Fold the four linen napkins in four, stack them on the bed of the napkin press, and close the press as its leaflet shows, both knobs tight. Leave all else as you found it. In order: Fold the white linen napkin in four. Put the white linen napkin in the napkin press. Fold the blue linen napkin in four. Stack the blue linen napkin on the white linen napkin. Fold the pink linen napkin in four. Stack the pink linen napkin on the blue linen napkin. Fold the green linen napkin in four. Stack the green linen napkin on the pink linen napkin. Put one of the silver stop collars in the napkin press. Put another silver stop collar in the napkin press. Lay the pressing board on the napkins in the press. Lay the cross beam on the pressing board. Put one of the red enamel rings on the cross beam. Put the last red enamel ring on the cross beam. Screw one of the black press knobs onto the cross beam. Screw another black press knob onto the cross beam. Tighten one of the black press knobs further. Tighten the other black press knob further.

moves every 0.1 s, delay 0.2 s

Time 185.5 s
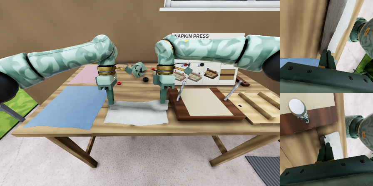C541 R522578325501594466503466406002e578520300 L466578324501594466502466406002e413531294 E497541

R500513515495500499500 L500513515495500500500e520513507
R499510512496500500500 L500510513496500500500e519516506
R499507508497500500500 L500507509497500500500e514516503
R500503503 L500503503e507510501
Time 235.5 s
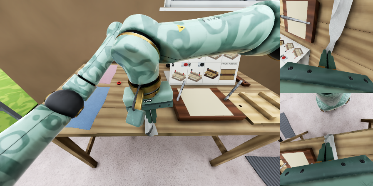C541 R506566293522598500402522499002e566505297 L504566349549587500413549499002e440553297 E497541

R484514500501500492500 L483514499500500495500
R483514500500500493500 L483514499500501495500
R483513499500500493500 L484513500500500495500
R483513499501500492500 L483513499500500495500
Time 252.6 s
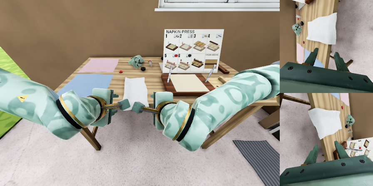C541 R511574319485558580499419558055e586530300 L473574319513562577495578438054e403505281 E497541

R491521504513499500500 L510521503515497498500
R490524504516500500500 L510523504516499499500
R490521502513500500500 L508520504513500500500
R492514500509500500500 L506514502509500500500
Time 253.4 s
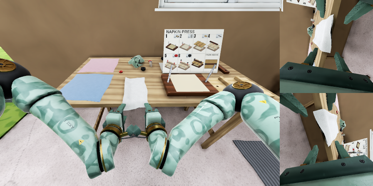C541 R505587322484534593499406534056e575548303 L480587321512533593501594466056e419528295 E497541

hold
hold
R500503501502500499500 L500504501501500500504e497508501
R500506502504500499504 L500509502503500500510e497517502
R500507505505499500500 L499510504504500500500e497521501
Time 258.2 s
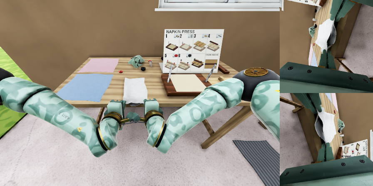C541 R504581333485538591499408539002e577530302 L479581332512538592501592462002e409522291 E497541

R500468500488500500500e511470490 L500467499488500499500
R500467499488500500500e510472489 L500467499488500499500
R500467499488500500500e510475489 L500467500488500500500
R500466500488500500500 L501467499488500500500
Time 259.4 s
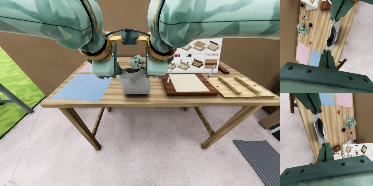C541 R504539331485579559498440580002e584499290 L479538331513579560502561421002e403491272 E497541

R501471483491500500500 L501472483491500500500e503497499
R500473482491501500500 L500473482491500500500e503498500
R500474481492501500500 L500475481492500500500e504499502
R501476480492500499500 L501477479492500500500e505500503
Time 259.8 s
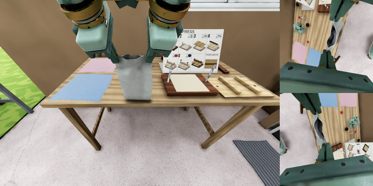C541 R504525324485587548498452588002e582491284 L479525324513586549502550413002e405488270 E497541

R501479477493500499500 L501479477492500500500e505497500
R501481476493500500500e497493494 L501482476493500500500e504495498
R501485479494500500500e498497498 L501485479495500500500e504496498
R501491484496500500500e498498499 L501490484496500501500e503496498
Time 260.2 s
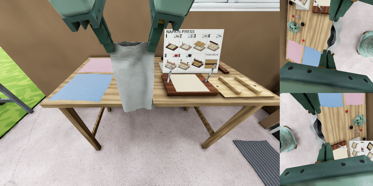C541 R505515315486592538498462592002e581485280 L479515314514591539502539408002e406487270 E497541

R500495492498500500500e499499500 L500496492e502497498
R500498497 L500499497499500500500
L500500499
hold
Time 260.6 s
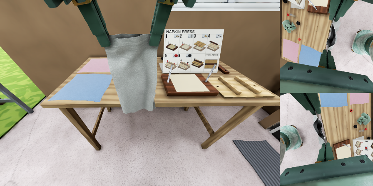C541 R505512310485593533498467594002e580485280 L480511309513593534502534406002e407486270 E497541

hold
hold
R500500499
hold
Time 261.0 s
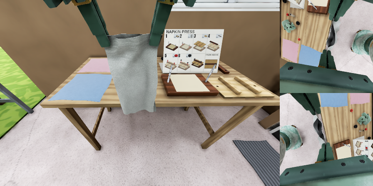C541 R505512310485593533498467594002e580485280 L480512309513593534502534406002e407486269 E497541

hold
hold
hold
hold
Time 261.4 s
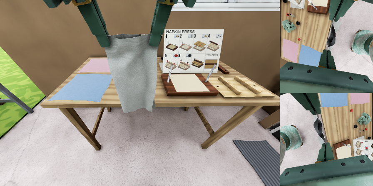C541 R505512310485593533498467594002e580485280 L480512309513593534502534406002e407486269 E497541

hold
hold
hold
hold
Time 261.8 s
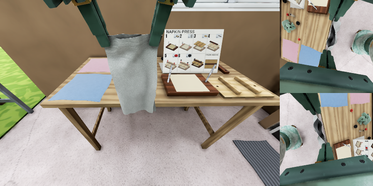C541 R505512310485593533498467594002e580485280 L480512309513593534502534406002e407486269 E497541

hold
hold
hold
hold
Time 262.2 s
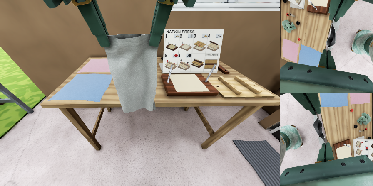C541 R505512310485593533498467594002e580485280 L480512309513593534502534406002e407486269 E497541

hold
hold
hold
hold
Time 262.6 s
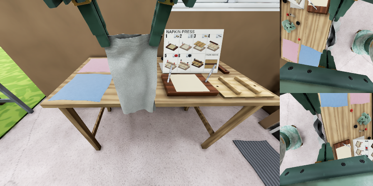C541 R505512310485593533498467594002e580485280 L480512309513593534502534406002e407486269 E497541

B501498500
B503494500
B506489499
B508483499
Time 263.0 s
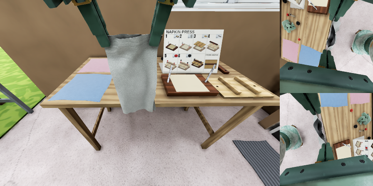C541 R505512310486593533498467594002e580485280 L480512309514593534502534406002e407486269 E497541

B511478499
B513474499
B515470498
B517466498
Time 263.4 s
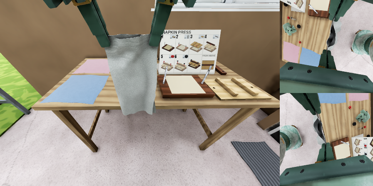C541 R505512310486593533498467594002e580485280 L480512309513593534502534406002e407486269 E497541

B519463498
B520461498
B520459498
B521458498
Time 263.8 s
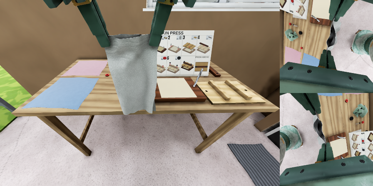C541 R505512310486593533498467594002e580485280 L480512309513593534502534406002e407486269 E497541

B522458498
B521458498
B520459498
B519462498
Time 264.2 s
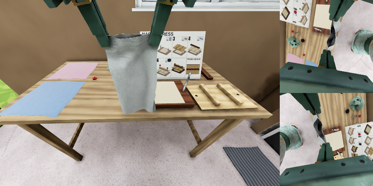C541 R505512310485593533498467594002e580485280 L480512309513593534502534406002e407486269 E497541

B518464498
B517467498
B515471498
B513475498
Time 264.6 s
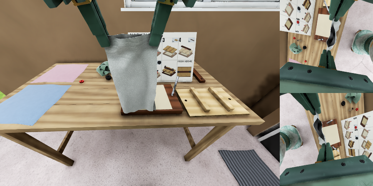C541 R505512310485593533498467594002e578485279 L480512309513593534502534406002e405486268 E497541

B510479499
B508484499
B506489500
B503494500
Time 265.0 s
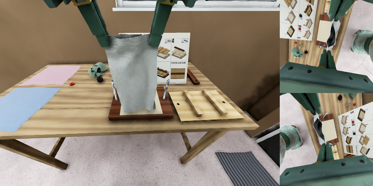C541 R505512310485593533498467594002e580485280 L480512309513593534502534406002e407486269 E497541

hold
hold
L500499499
hold
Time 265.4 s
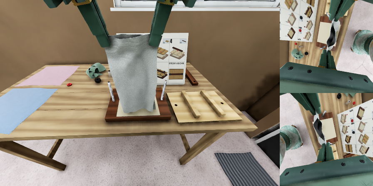C541 R505512310485593533498467594002e580485280 L480512309513593534502534406002e407486270 E497541

hold
hold
hold
hold
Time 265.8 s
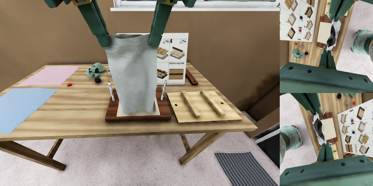C541 R505512310485593533498467594002e580485280 L480512309513593534502534406002e407486269 E497541

hold
hold
hold
hold
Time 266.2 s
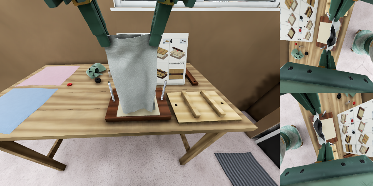C541 R505512310485593533498467594002e580485280 L480512309513593534502534406002e407486269 E497541

hold
hold
hold
hold
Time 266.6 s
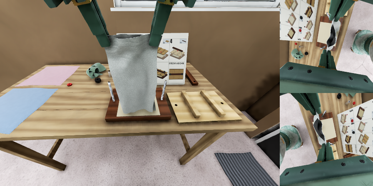C541 R505512310485593533498467594002e580485280 L480512309513593534502534406002e407486269 E497541

R500504501500499500500 L500504501500499500500
R500509504 L500510503
R500514508501498500500 L499515507500498500500
R499518510 L499518509499497500500
R499517512499499500500 L499518511
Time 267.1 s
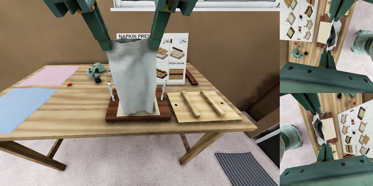C541 R505515311485593533497466594002e581486281 L480515310513593534503534406002e407487270 E497541

R499516514 L499517514499500500500
R499516516499500500500 L499516516499500500500
R500516517499500500500 L500515517498500500500
R500515517498500500500 L500515517
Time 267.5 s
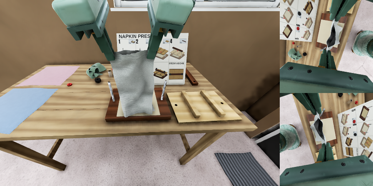C541 R504524318485594531495468594002e581493287 L479524317512594533505532406002e407493275 E497541

R499515516498500500500 L499515516499500500500
R499515516498500500500 L498515516498500500500
R499514516 L499514516498500500500
R499514517499500500500 L500514516498500500500
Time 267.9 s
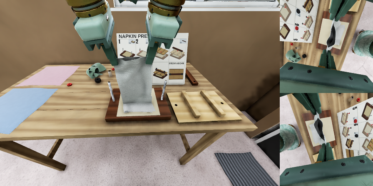C541 R504531326485595528495471596002e579499291 L479531325512595530505529405002e408498280 E497541

R499514517498500500500 L500514517
R499515517498500500500 L499515517498500499500
R499514516498500500500 L499514516
R499514517 L499514517498500500500
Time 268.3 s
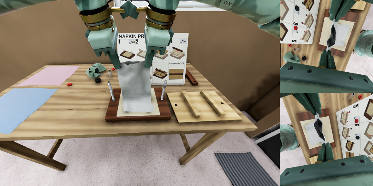C541 R503538334485596525495474596002e577505295 L478537332513596527505526404002e409504284 E497541

R500514517498500500500 L499514517
R500514517 L499514517498500500500
R499513517498500500500 L499514517498500500500
R499513517498500500500 L500513516498500500500
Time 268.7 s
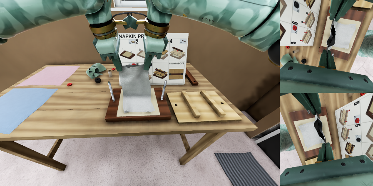C541 R503544342485596522495477597002e574510298 L478544340513596523505523403002e412509288 E497541

R499514517498500500500 L499513517498499500500
R499513517498500500500 L499513518498499500500
R499512516498500500500 L499513517498500500500
R499510513 L499510513
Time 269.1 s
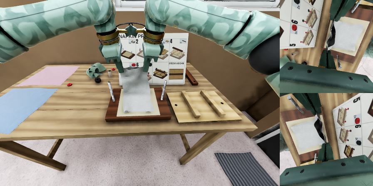C541 R503551350485597518495481598002e569515301 L477550348512597520506519402002e417514291 E497541

R500507509499500500500 L500507509499500500500
R500503504 L500503504
hold
hold
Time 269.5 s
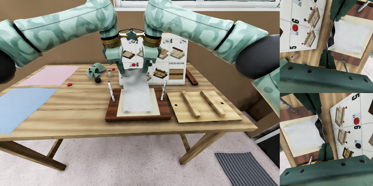C541 R502554354485598516495483598002e566518302 L477554353512598518505517402002e420517293 E497541

hold
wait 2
R500498499
hold
hold
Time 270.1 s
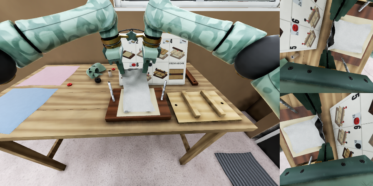C541 R502554354485598516495483598002e566518302 L477554353513598518505517402002e420517293 E497541

hold
hold
R501499495502500500500 L501499495502500500500
R501500490503500500500 L502500490503500500500
R502501485505500501500 L503500485505500500500
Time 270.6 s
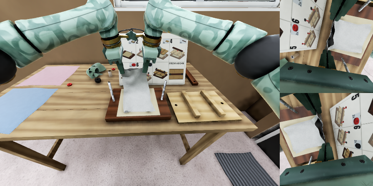C541 R503554354485597518495481598002e567518302 L477554352512597519505519402002e419517293 E497541

R503503482507500501500 L503502482507501500500
R504504480507500500500 L504503480507501500500
R503504481507500500500 L503504480507500500500
R503506482507500501500 L503506482507500500500
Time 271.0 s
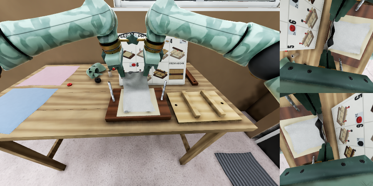C541 R504555347485595528495471596002e576518300 L479555345512595529505528404002e412517290 E497541

R503507483507500500500 L503507483508500500500
R503509483508500500500 L502509483508500500500
R502510483508500500500 L502510483508500500500
R502511483508500500500 L502511483508500500500
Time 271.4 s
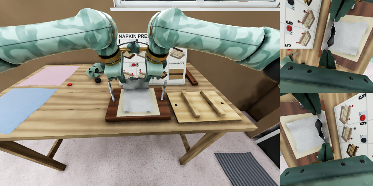C541 R505559339484591539496460592002e583519298 L480559338513591540505540409002e406517288 E497541

R502512484508500501500 L502511484508500501500
R503512485508500500500 L502512485508500501500
R502511485508500500500 L503512485508501500500
R502511484508501500500 L502512485508501500500
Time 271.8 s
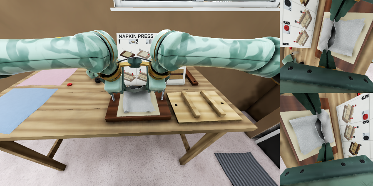C541 R506564332483585550496449586002e588521297 L481564331512585552505552414002e403519287 E497541

R502512484508501500500 L502512485507500501500
R502512485507501500500 L502511486507500501500
R502512486507501500500 L502512486507501500500
R501513486507500500500 L501513486508501500500
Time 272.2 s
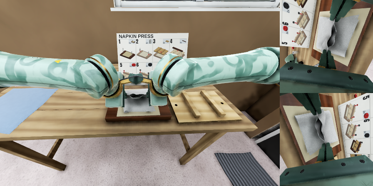C541 R507569326483579559497440580002e589522297 L482569325512579560504560420002e403520288 E497541

R501513486507500500500 L501513487507501501500
R502510489506501500500 L502510490506501501500
R502507492504501500500 L501507493504500500500
L500504496502500500500
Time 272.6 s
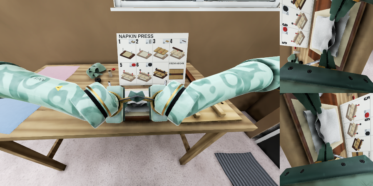C541 R508575320484571568498431572002e586524299 L483575319513571569502569428002e405523289 E497541

hold
L500499499
hold
R500500499501500500510 L500499499500500500510
R500500499501500500505 L500499500500500500505
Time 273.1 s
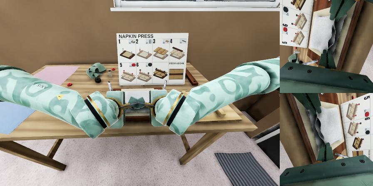C541 R508576319484570569498430571002e586524299 L483576318513570570502570429002e405524290 E497541

R500499499 L500499500501500500506
R500498499500500500509 L500498499
R500497499500500500517 L500497498500500500509
R500496499 L500496498
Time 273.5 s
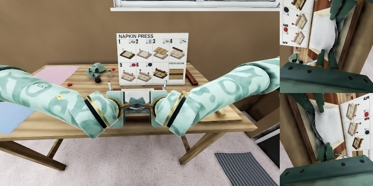C541 R508576319484570570498429571014e586524299 L483576318513570571502571430013e405523290 E497541

R500494497499500499505 L500495497499499500505
R501492489493500499500 L500492489493499500500
R502489481487500500503 L500489481487500500500
R503486482484500500500 L499486482484500500500
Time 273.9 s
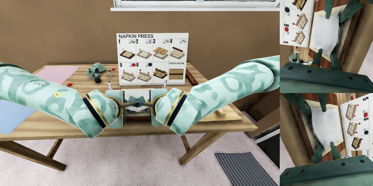C541 R508574317485573566498433574026e586521298 L483573316512573567503567426027e405520289 E497541

R503485488483499499500 L498484487483499500504
R504483493483499499500 L497483492483499500500
R505481494483499500504 L496482493483499499503
R506481496483499500500 L495481494483499499500
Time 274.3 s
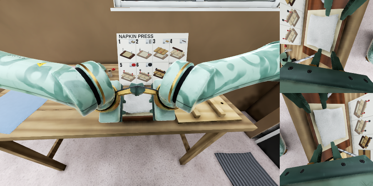C541 R509567311485587546496453588029e590515295 L482567310512587547503547412031e403513285 E497541

R506482498485498499503 L493481496484500500500
R506482499488494497500 L492482498488505501500
R506483499492489496500 L491483499492510503504
R506485500495486495500 L488483499494512505500
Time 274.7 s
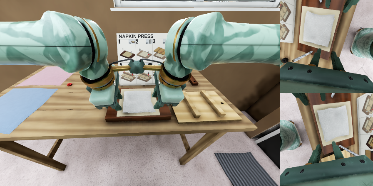C541 R512560310485595526493473596036e592513293 L479559308512595527503527404034e401510283 E497541

R507485500496485494504 L486483500495512505500
R507486500496485494500 L484484502495512505500
R508486501495485495500 L482484503495513505504
R509486502495485495500 L481484504495513505500
